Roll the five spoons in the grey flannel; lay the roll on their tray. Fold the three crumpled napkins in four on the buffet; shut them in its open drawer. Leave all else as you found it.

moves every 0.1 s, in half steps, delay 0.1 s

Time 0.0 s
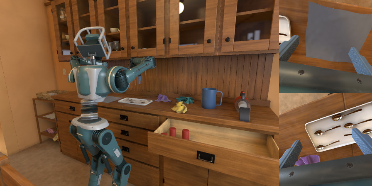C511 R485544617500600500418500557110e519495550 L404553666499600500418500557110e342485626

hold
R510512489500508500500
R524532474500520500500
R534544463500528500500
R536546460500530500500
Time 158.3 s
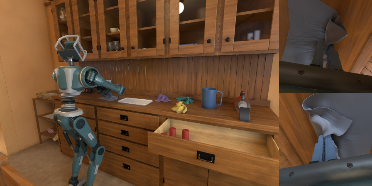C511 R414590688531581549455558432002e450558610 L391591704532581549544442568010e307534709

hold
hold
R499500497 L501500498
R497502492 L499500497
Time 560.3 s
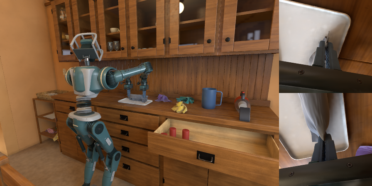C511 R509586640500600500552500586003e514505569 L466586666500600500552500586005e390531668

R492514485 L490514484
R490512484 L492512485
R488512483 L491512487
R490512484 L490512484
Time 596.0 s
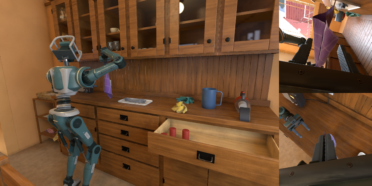C511 R406499666483565574596493528002e458492570 L365560691582509444556500583056e253562688

R503500499492522516500
R503500499492522516500
R501500498492524516500
R500500500490524515500
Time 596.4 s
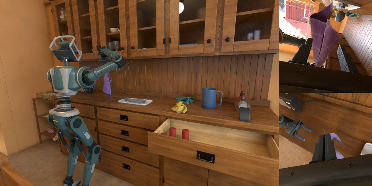C511 R406499666487568572599507512002e458490572 L365560691582509444556500583056e253562688

R500500500490522515500e492482503
R501500498491522518500
R501498498491522518500
R501500498490522515500
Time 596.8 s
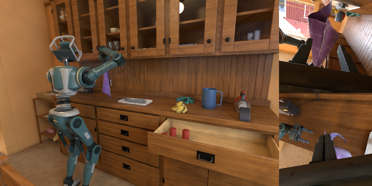C511 R407499666490571570598519494002e456487573 L365560691582509444556500583056e253562688

R501500498490522515500
R501500498492524516500
R501500498492524516500
R501500498493524514500
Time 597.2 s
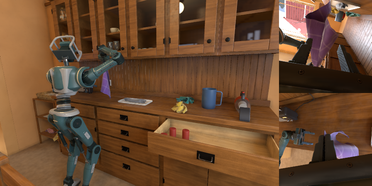C511 R407499665493575566592530476002e455484574 L365560691582509444556500583056e253562688

R501500498495524515500
R502500501497524514500
R502500501497524514500
R501500498497524514500
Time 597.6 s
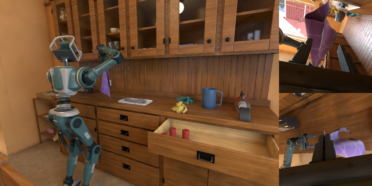C511 R407499665497576564583538459002e454482575 L365560691582509444556500583056e253562688

R501500498497526514500
R503500499497526514500
R502500501497526514500e492486498
R500502500497524514500
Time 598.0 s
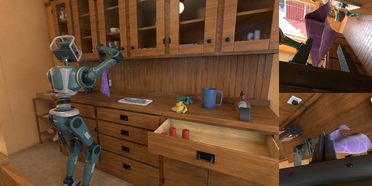C511 R407499665500578563568546443002e453481575 L365560692582509444556500583056e253562688

R500500500497524514500
R501500498497526514500
R501500498497526514500
R501500498497524514500
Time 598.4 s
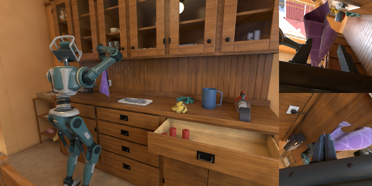C511 R407499665504579561551551431002e451478576 L365560692582509444556500583056e253562688

R502500501497524514500
R502502501497526514500
R501502498495526513500
R501500498495524513500
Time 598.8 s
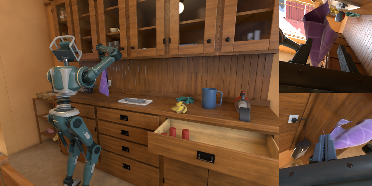C511 R408500665506581558531554422002e450476577 L365560692582509444556500583056e253562688

R501500498497522514500
R500500500499518511500
R500500500499512506500
R500500500498506504500
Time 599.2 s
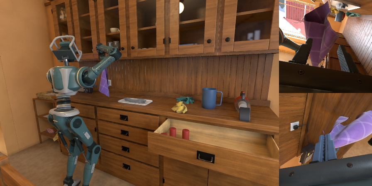C511 R408499665508583556514554417002e448475577 L365560691582509444556500583056e253562688

hold
hold
hold
hold
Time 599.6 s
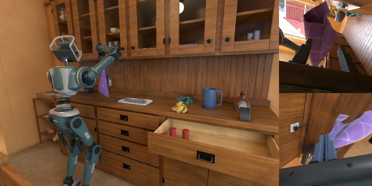C511 R408499665508583555512554417002e448474578 L365560691582509444556500583056e253562688

hold
hold
hold
hold
hold
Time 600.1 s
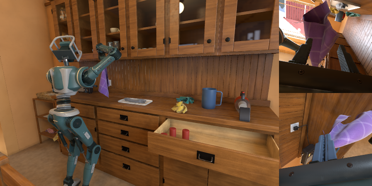C511 R408499665508583555512554417002e448474578 L365560692582509444556500583056e253562688

hold
hold
hold
hold
R496500503500498500500 L496500504501500503500
